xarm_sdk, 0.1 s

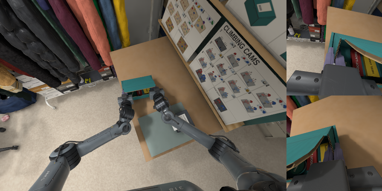R 566 -135 96, 86 4 -52, 2 -100 -4, 6. L 555 74 95, 89 6 -45, 8 -100 4, 7. Base. Head -9 69. Camera 215 -8 854, 36 -5 -93, -15 -99 0
right.set_servo_cartesian([566.0, -135.1, 95.9, -175.2, -58.8, -2.8])
right.set_gripper_position(58)
left.set_servo_cartesian([555.5, 74.3, 95.3, 175.4, -62.9, 8.9])
left.set_gripper_position(60)
base.move(0.0, 0.0, 0.0)
head.move(-8.6, 68.8)

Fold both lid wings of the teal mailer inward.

right.set_servo_cartesian([566.6, -135.4, 95.1, -175.8, -59.0, -2.6])
right.set_gripper_position(0)
left.set_servo_cartesian([555.7, 74.5, 95.2, 175.4, -62.9, 8.9])
left.set_gripper_position(214)
base.move(0.1, 0.0, 0.0)
head.move(-8.6, 68.7)
